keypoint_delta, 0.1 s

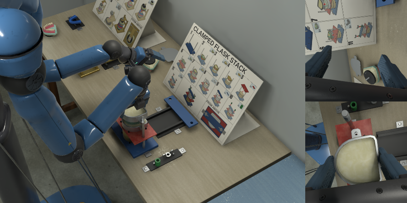R -89 1200 1139, -16 95 27, 85 -1 52, 84. L -9 1216 1399, 69 64 32, -66 75 -7, 94. Base. Camera 2174, -1 71 70, 100 1 0

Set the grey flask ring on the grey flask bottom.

R501501499509501506491501495 L500500500 B500500500
